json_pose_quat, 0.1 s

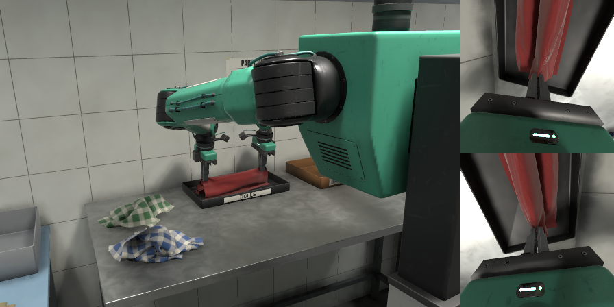R 763 -156 81, 16 0 -99, 99 -5 16, 4. L 776 94 83, 17 -2 -99, -98 5 -17, 3. Base. Camera -506 677 567, 85 -46 -27, -48 -87 -3
{"right": {"position": [0.763, -0.156, 0.081], "rotation": [0.056, 0.721, 0.688, 0.056], "gripper": 0.004}, "left": {"position": [0.776, 0.094, 0.083], "rotation": [0.054, -0.686, 0.723, -0.065], "gripper": 0.003}, "base": [0.000, 0.000, 0.000]}

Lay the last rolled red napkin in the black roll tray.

{"right": {"position": [0.760, -0.156, 0.082], "gripper": 0.005}, "left": {"position": [0.780, 0.094, 0.095], "rotation": [0.050, -0.686, 0.724, -0.059], "gripper": 0.004}}
